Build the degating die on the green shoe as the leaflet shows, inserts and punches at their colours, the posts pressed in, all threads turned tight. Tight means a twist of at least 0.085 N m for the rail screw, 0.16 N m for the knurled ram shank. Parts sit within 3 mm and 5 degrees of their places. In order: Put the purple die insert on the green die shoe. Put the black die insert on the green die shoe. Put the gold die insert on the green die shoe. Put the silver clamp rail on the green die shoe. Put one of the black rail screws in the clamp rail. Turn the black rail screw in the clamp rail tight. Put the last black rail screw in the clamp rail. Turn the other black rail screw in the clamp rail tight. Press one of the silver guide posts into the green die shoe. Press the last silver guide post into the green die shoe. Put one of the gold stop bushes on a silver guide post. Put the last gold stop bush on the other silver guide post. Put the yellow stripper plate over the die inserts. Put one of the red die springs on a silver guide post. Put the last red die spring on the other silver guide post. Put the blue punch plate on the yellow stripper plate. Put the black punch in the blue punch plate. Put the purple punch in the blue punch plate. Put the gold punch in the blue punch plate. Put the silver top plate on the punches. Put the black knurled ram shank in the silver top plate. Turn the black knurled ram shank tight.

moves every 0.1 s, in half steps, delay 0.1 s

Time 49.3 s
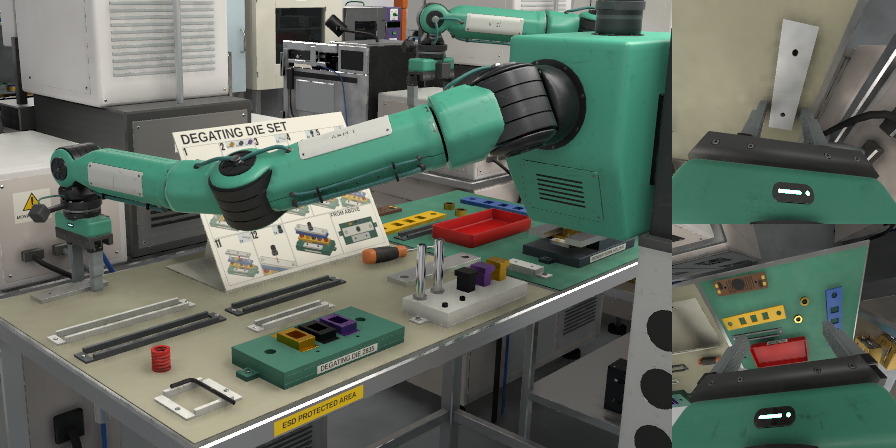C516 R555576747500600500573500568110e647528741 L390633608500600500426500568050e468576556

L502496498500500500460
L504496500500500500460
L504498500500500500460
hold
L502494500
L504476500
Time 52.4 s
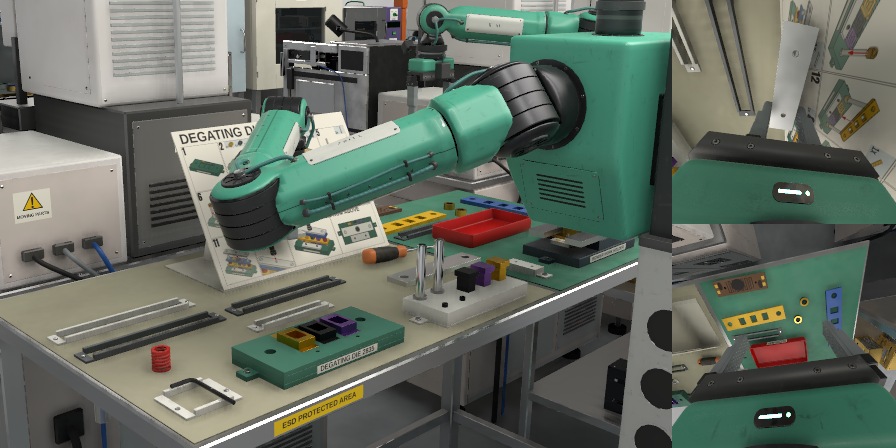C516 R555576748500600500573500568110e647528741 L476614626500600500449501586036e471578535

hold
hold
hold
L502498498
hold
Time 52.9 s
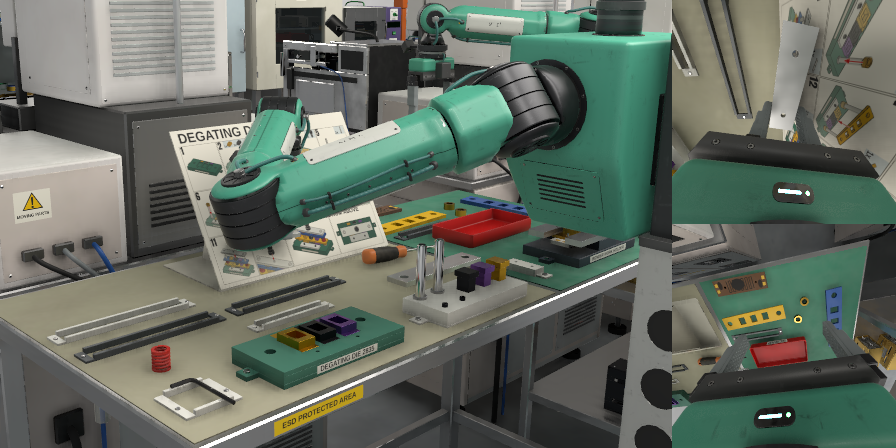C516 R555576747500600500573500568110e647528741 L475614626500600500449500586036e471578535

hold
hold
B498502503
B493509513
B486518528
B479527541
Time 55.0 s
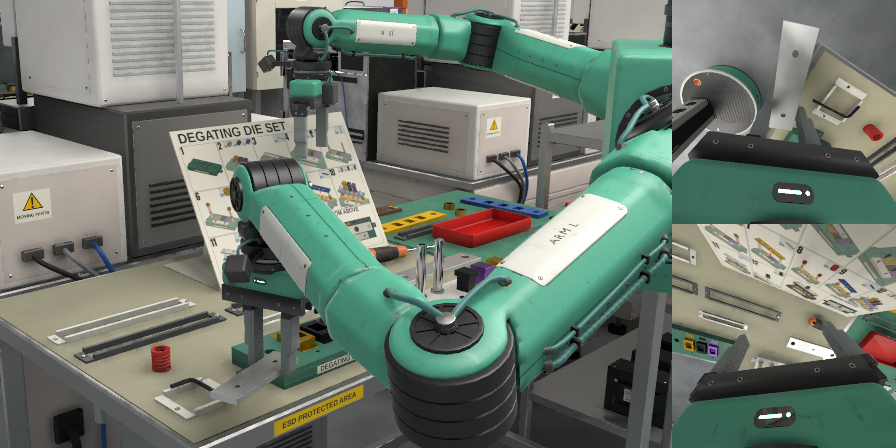C516 R488577631501600500529500596110e572529671 L481615486500600500413500549036e524578405

hold
hold
hold
L502492502
L502476500
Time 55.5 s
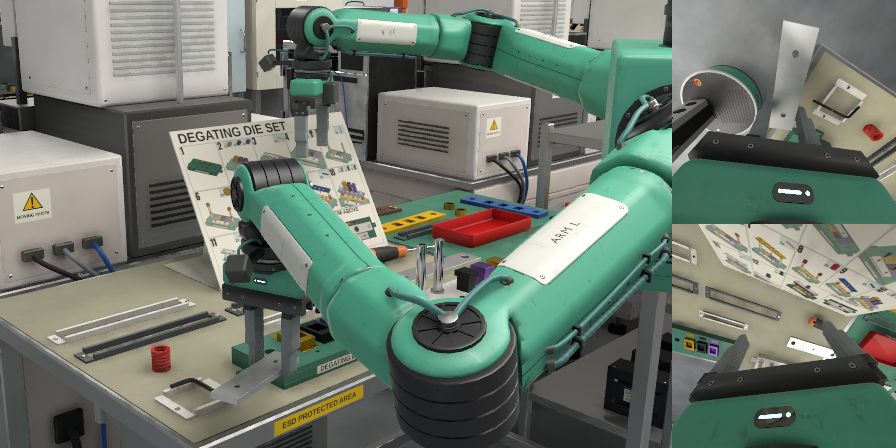C516 R489576630500600500529500596110e572528671 L481614485500600500413500549036e524578404

L502456500e488476501
L502438500e484460499
L502428500e482452499
L502424502e482442497
L502424500e484436497
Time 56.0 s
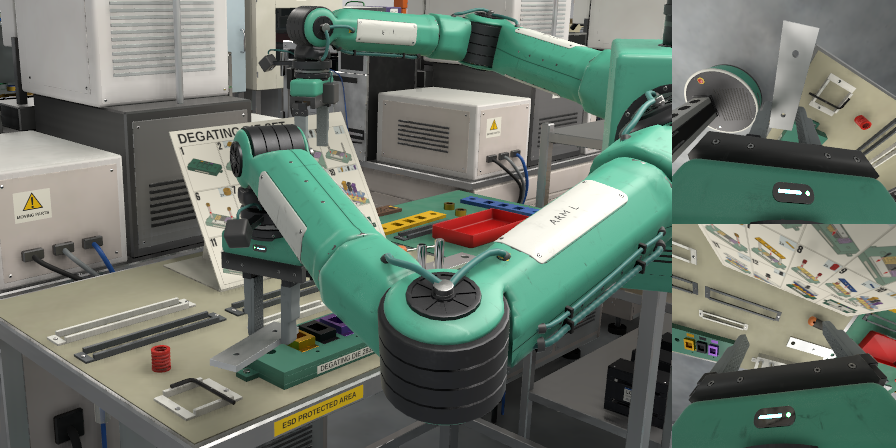C516 R489576631500600500529500596110e572528672 L481603485500600500413500549036e521570404

L502424500e486438499
L502424500e486440503
L502424500e486444507
L502424500e490448505
L502424502e490444507
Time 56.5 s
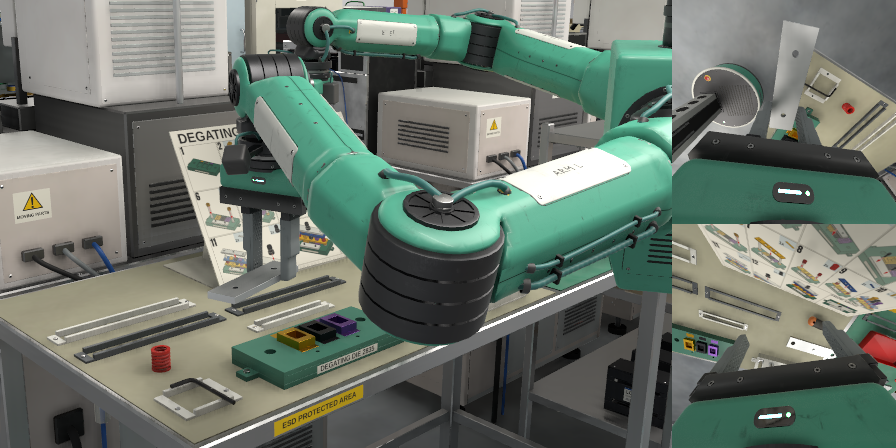C516 R489576631500600500529500596110e572529671 L481583485500600500413500549036e518553403

Re498498498 L498424506e491438511
L489428525500502500500e481434523
L479434549500504500500e469426546
L465454578500506502500e452444571
L456478601500508502500e443458592
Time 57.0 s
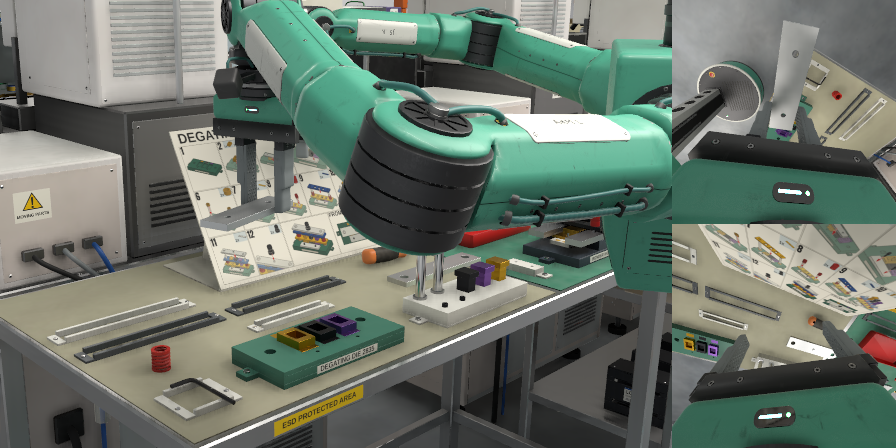C516 R489576630500600500529500596110e572528671 L479564490501600501413500550036e514536409

L450492611500510502500e444464601
L451496613500510502500e448470607
L465496616500510502500
L485498619500512502500
L525498611500514502500
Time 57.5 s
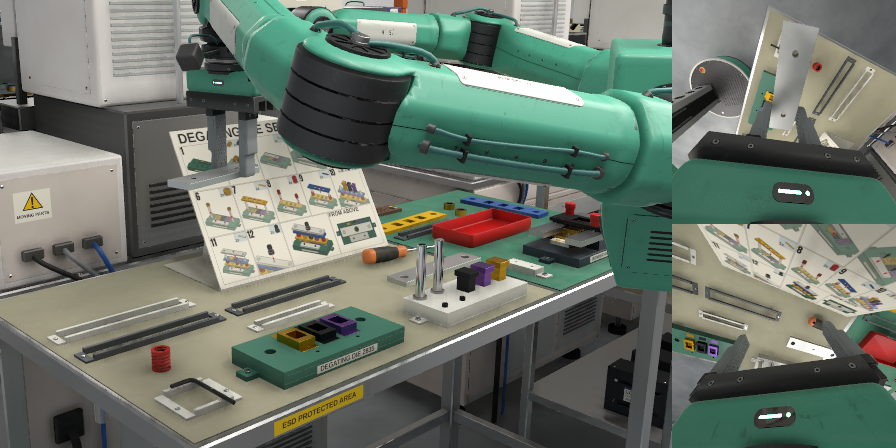C516 R489576631500600500529500596110e572528671 L466562520501600500418500557036e501527435

L564498594500514502500
L598498566500512502500
L617498539502512500500e497494520
L624496523502510500500e500490508
L625500515500510500500e500490508
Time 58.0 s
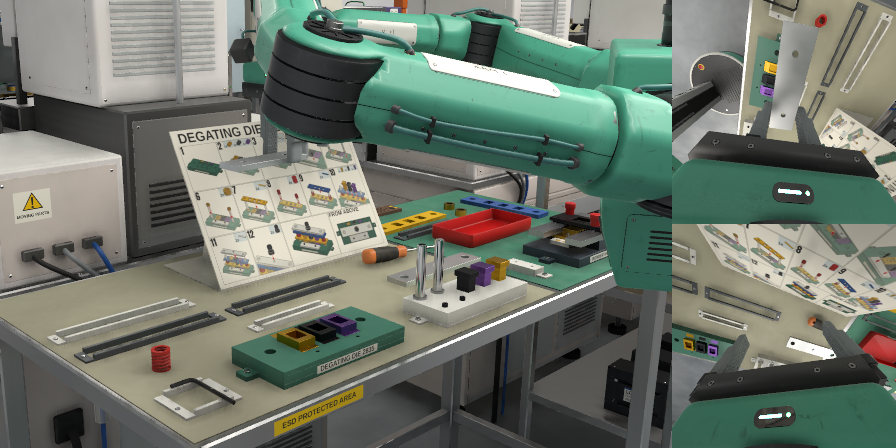C516 R489576631500600500529500596110e572528672 L484562542499600501426499567036e497525451

L615520513500508500500
L599542512500508498500
L571568508
L542586502500502500500
L520592499500502500500
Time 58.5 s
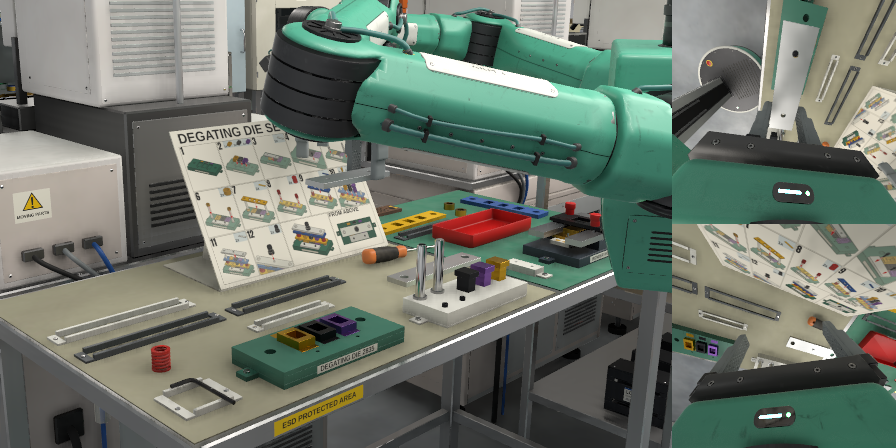C516 R489576631500600500529500596110e572528671 L512571546500600501431499572036e496526454

L508590498
L504588498e494548498
L504588498
L502586498e496562500
L502586498
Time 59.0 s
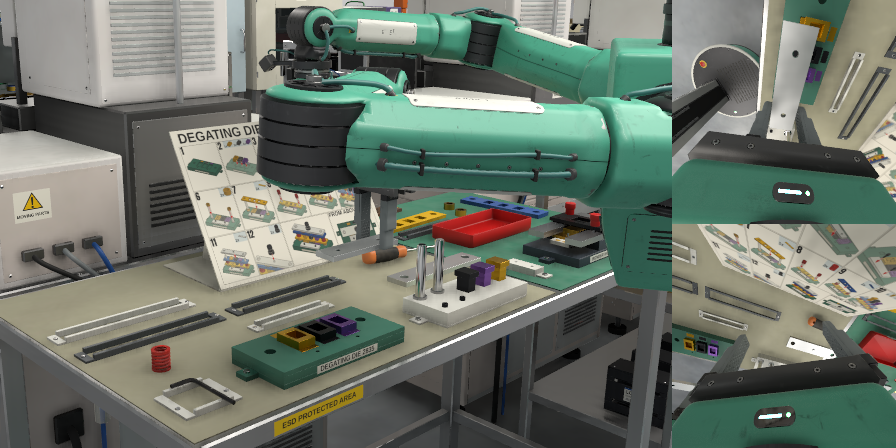C516 R489576631500600500529500596110e572528672 L514596546500600501431500572036e494540455

L502584496
L502578496
L502556498
L502534498
L502518498
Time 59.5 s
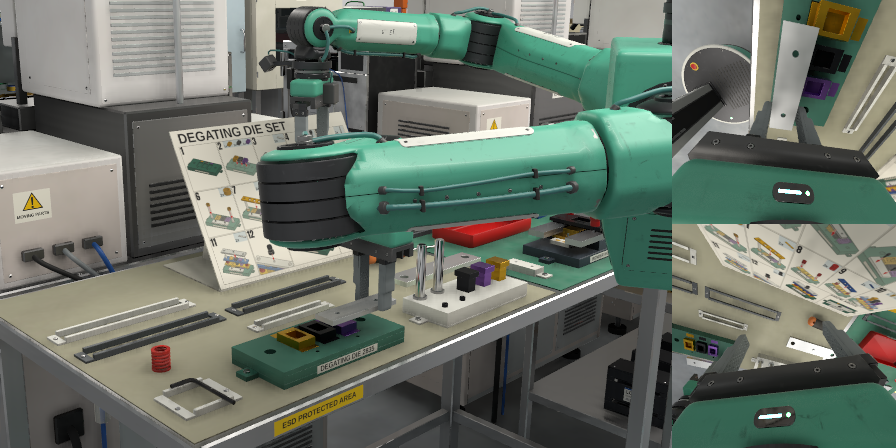C516 R489576631500600500529500596110e572528672 L514618546500600501431500572036e494554455

L502508498
L502502500
hold
hold
hold
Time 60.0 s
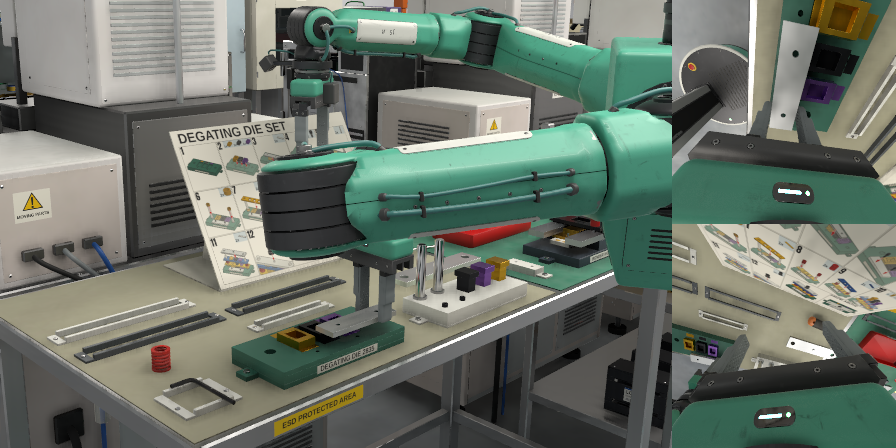C516 R489576631500600500529500596110e572527672 L514621546500600501431499572036e494556455

hold
L500496498
L500496496
L502496496
hold
L502496498
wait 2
L500500496
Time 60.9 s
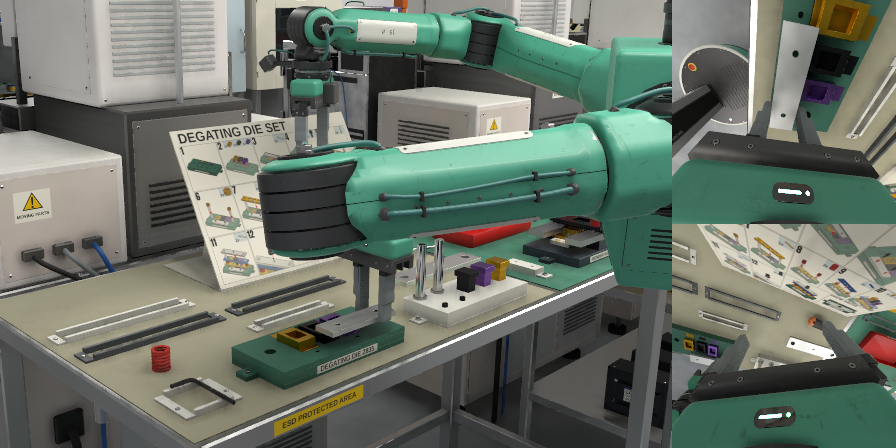C516 R489576631500600500529500596110e572527672 L514621545500600501431499572036e494556455

L500504494498502500500
L500508494
L500508496
L502508498
L502508498
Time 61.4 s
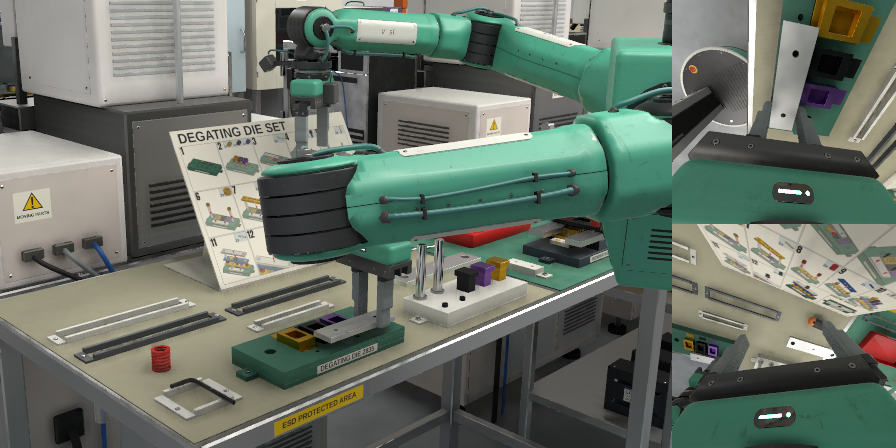C516 R489576631500600500529500596110e572527672 L514624545500600500432500573036e494557454

L502508498
L502506498
L502506498
L502506498
hold
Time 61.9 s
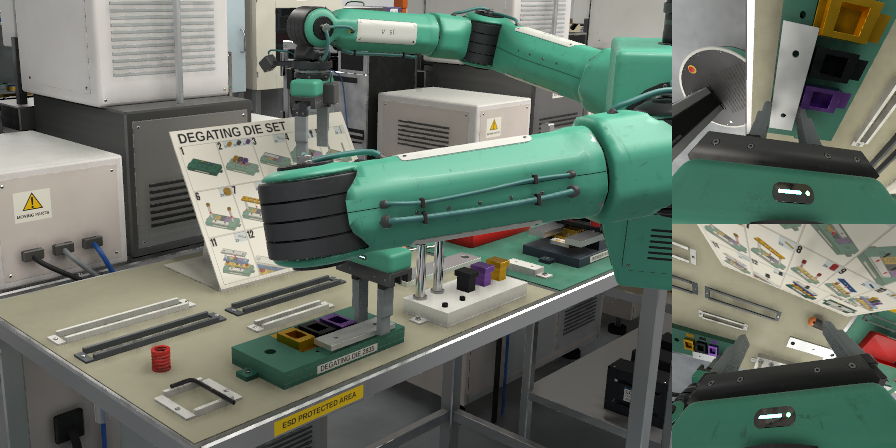C516 R489576631500600500529500596110e572527672 L514626544501600500432500573036e495558454

hold
L502500500500500502510
L502500500500500500506
L502500500500500500500
hold
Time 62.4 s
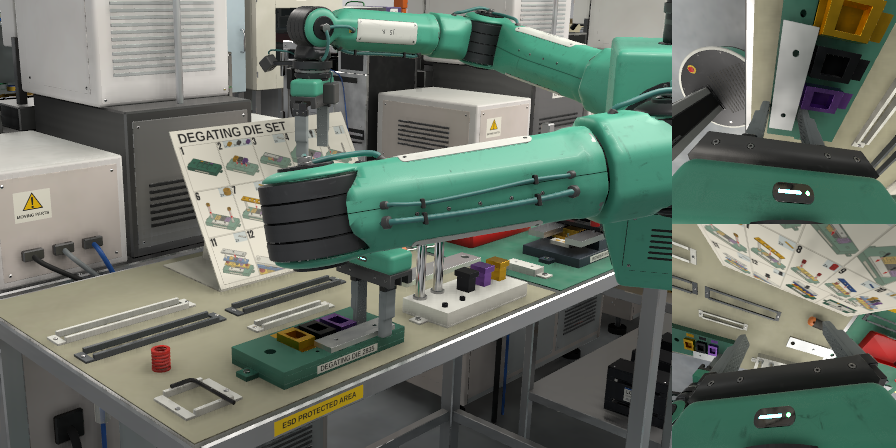C516 R489576631500600500529500596110e572527672 L514627545501600500432500573042e495559455

hold
L508498506
L517498513
L523498519
L525500521
L523500519
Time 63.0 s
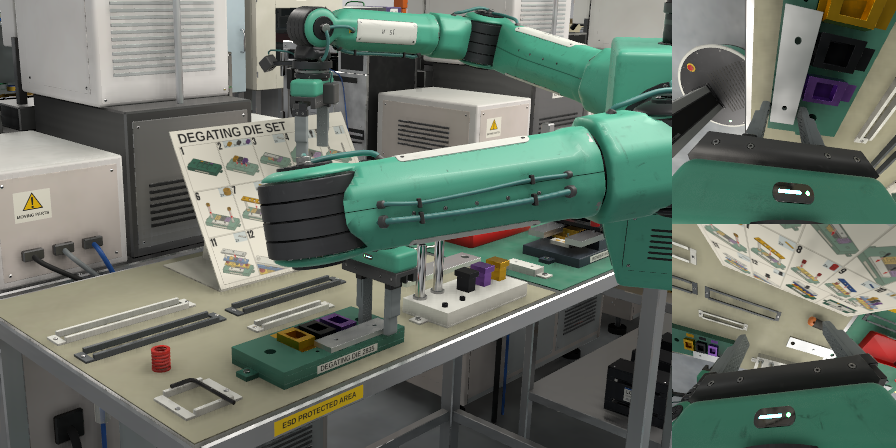C516 R489576631500600500529500596110e572528672 L517627547500600500432500573042e494559458

L519498515
L510498507
hold
hold
L502498498500500500460
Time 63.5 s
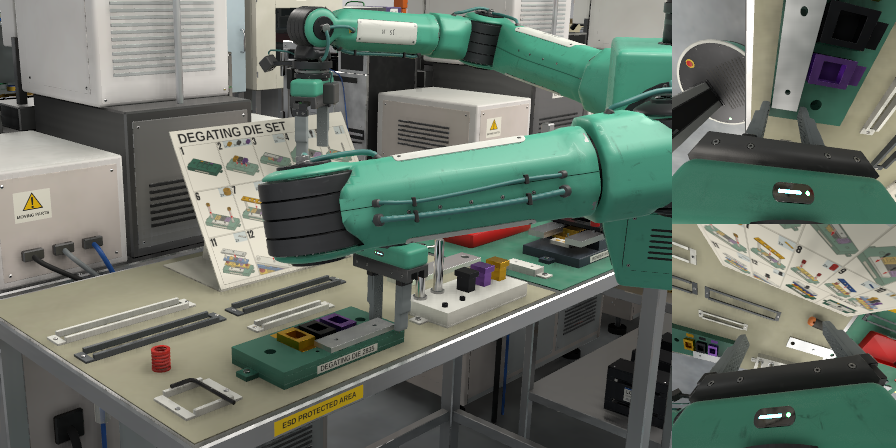C516 R489576631500600500529500596110e572527672 L520627551500600500432500573042e494560462

L502498500500500500460
L502498500500500500490
L502498498500500500490
L502498498500500500490
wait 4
L498498494502500502500
L493498490504500504500
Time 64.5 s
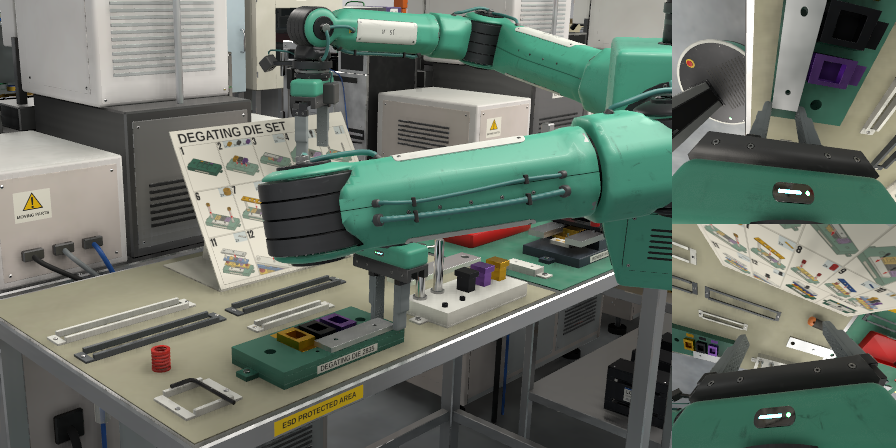C516 R489576631500600500529500596110e572527672 L520627551500600500432500573036e494560462

L489498487
L485498483
L485498483
L485498483
L485498483
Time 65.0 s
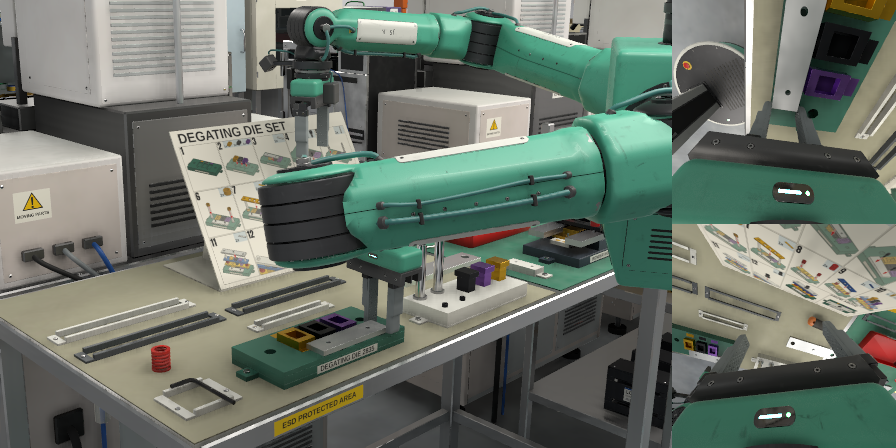C516 R489576631500600500529500596110e572528672 L517627548499600502432498573036e494560458

L485498483
L491500488498500500500
L496500494496500498500
hold
hold
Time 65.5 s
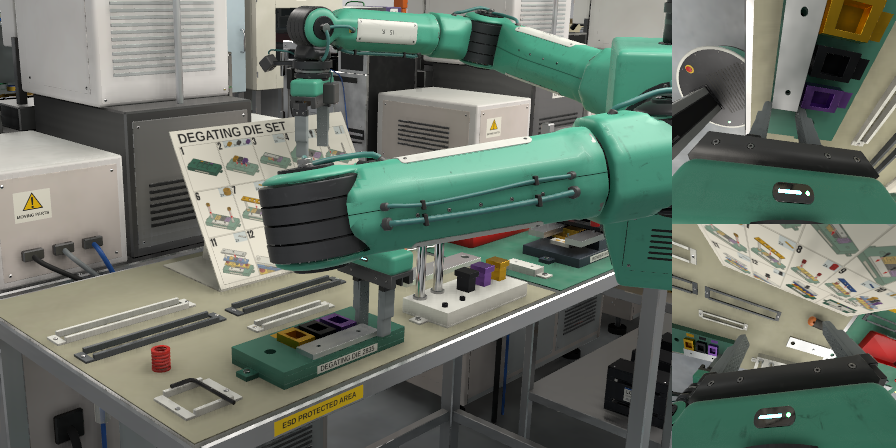C516 R489576631500600500529500596110e572527672 L514627545500600501432499573036e495559454

L502500498
hold
L502500498500500500510
L502500498500500498507
hold
hold
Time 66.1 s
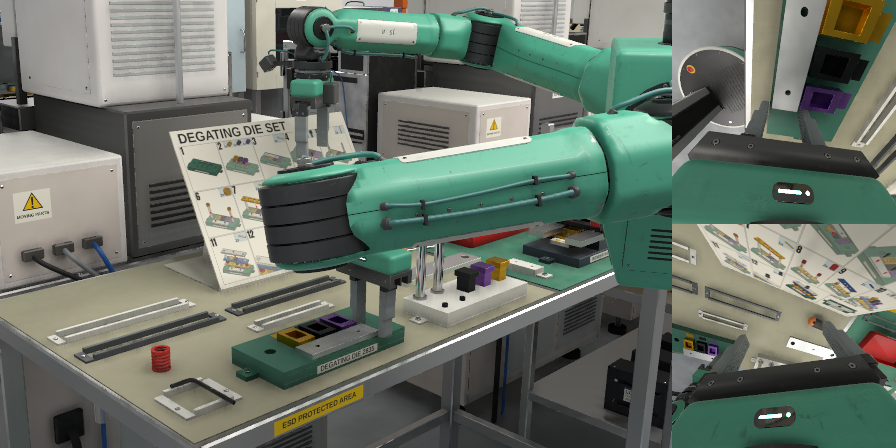C516 R489576631500600500529500596110e572528672 L514627545501600500432500573043e495559454

L502496498
L504482500500498500500e496484502
L510466505500494502481e495476510
L527460522500482502500
L544466537500468500500
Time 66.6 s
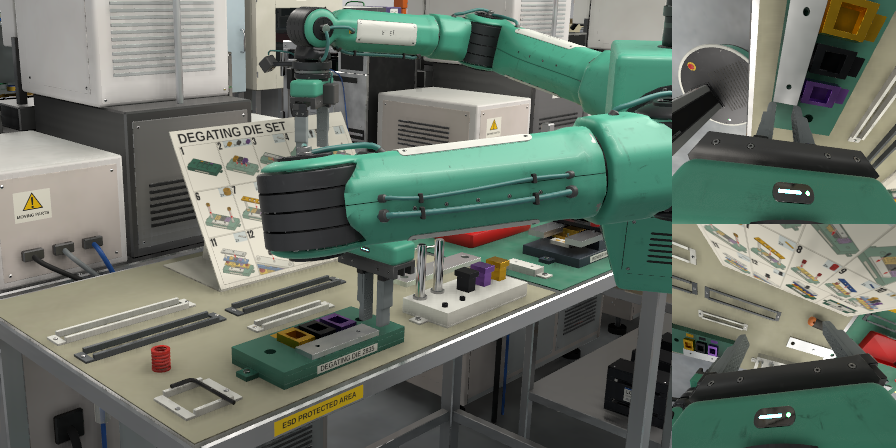C516 R489576631500600500529500596110e572528671 L515622546500600500429500570024e494556455

L557478547500458500500
L563486552500452500500
L567494556500450500500
L567498556500448500500
L565498554500450500500
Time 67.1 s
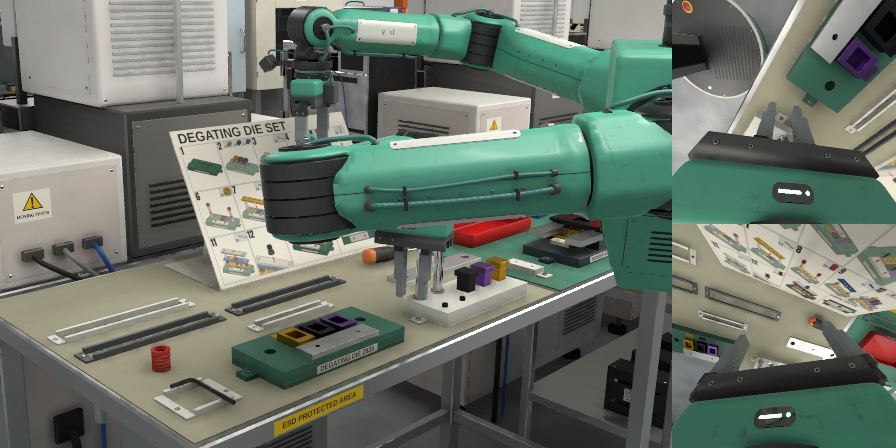C516 R489576631500600500529500596110e572528671 L532618559500600500406500535024e493557473

L561498548502454500500
L546498537502466500500
L529498522500478500500
L515498509
hold
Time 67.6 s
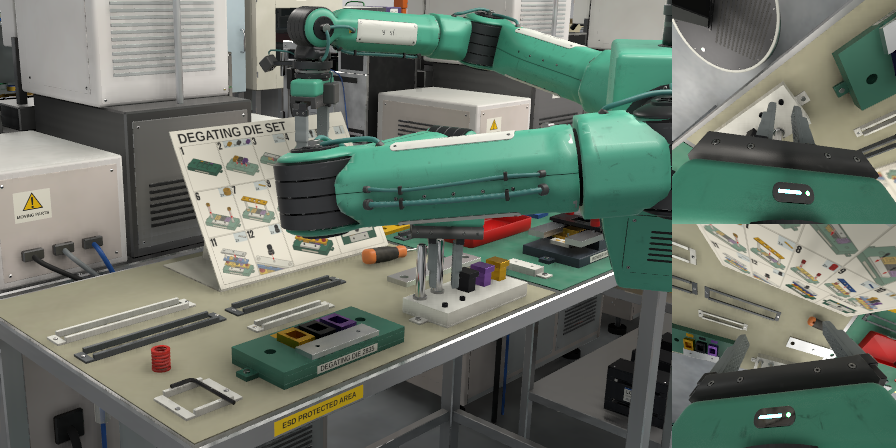C516 R489576631500600500529500596110e572528671 L544618570500600500400500503024e496561490

L500500496502500500500
hold
L502502498
L504520502
L504538502502500500500
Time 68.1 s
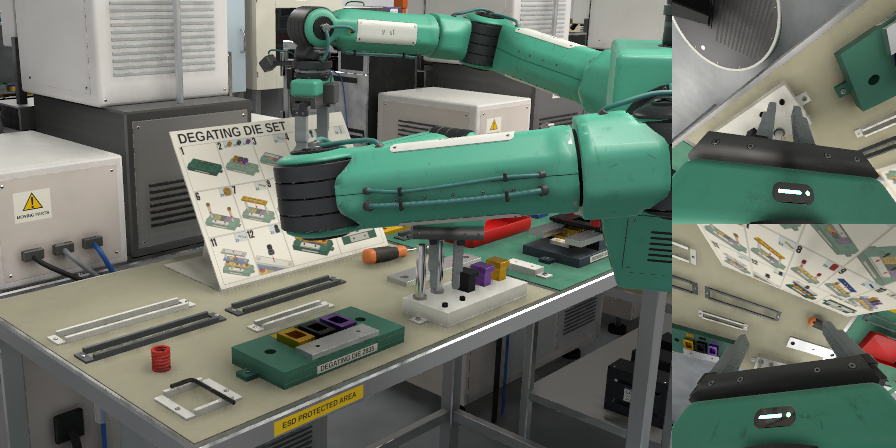C516 R489576631500600500529500596110e572528671 L544619570500600500400500503024e496561490

L504538500
L502528498
L502514498
hold
L502498498
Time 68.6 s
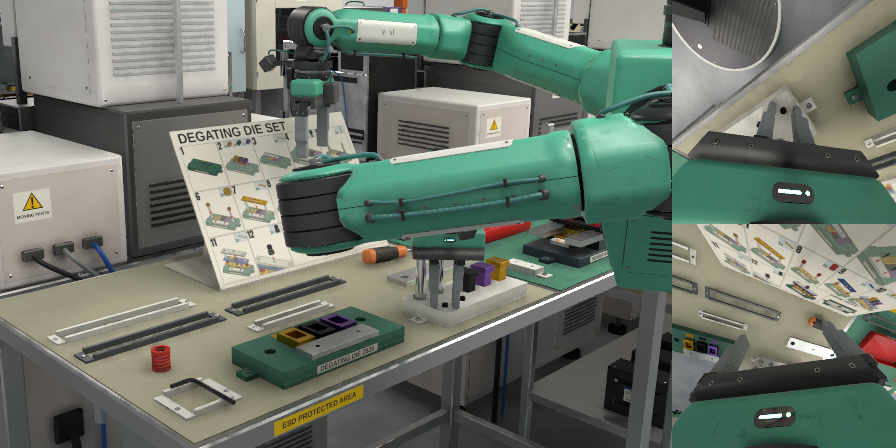C516 R489576631500600500529500596110e572528671 L544627570501600501400501503024e497566490

hold
L502498498500500500476
hold
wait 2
L500496498
L500482498
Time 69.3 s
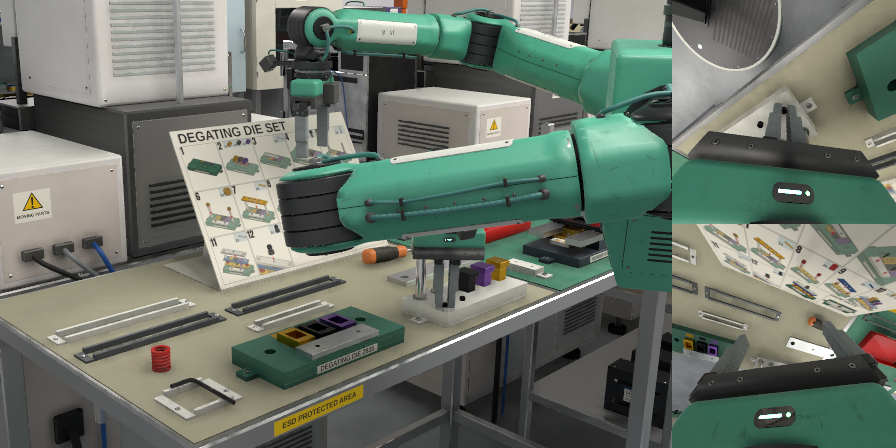C516 R489576631500600500529500596110e572528671 L544626570501600501400501503009e497566490

L500466498500498500500
L496456492500494500500
L489452485500486500500
L476454475500474500500
L466462464500462500500
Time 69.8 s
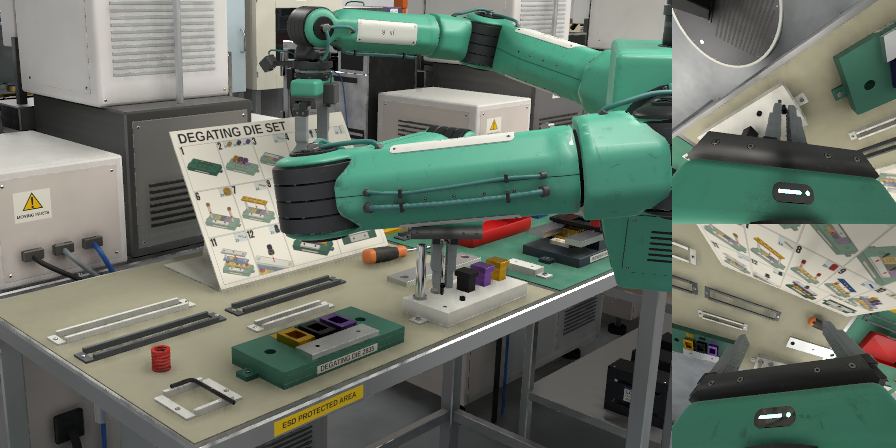C516 R489576631500600500529500596110e572528671 L542617569501600501400501495009e495561489

L455474457500452500500
L449486449500444500500
L445494445500440500500
L441498443498436500500e499496424
L440498441498434500500e501492422
